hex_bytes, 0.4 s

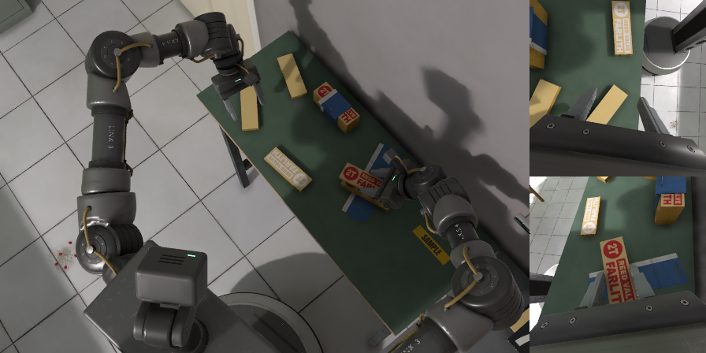R 149 1329 489, -55 76 34, 54 0 84, 44. L -159 1310 701, 20 91 -37, -87 0 -49, 72. Base. Camera 1400, -8 93 36, 100 9 0

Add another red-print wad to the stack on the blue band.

7AE7FC87981A7FF7E0A6680080080080080080057A800800800
